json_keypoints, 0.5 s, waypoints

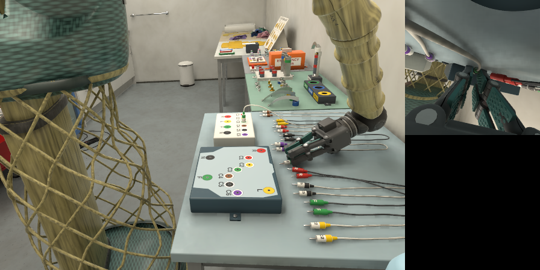R 613 -278 30, -93 -5 -35, 5 -100 0, 11. Base. Camera 290 -896 424, 10 90 -43, 99 -15 -7
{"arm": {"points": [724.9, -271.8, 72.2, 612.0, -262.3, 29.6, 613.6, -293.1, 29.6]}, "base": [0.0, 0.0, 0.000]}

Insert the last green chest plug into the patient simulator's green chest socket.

{"arm": {"points": [714.8, -269.5, 134.2, 608.0, -268.1, 78.6, 609.7, -288.2, 78.5]}}
